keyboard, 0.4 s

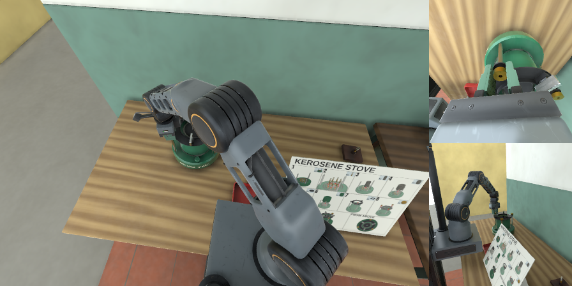R -172 629 429, 1 100 0, -12 0 99, 23. Base. Head 9 58. Camera 820, 0 85 52, 100 0 0

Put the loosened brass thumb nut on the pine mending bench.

> r1 q47 x23
